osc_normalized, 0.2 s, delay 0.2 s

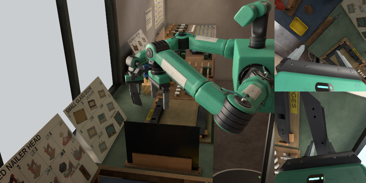R 722 -129 74, 0 -1 -100, 93 38 0, 40. L 462 421 308, -1 0 -100, 56 -83 0, 110. Base. Camera 265 1461 821, 25 -88 -41, -97 -24 -6

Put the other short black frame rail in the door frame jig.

[-0.283, -0.071, 0.051, 0.006, 0.003, 0.397, 0.46, 0.000, 0.000, 0.000, 0.000, 0.000, 0.000, -1.00, 0.000, 0.000, 0.000]
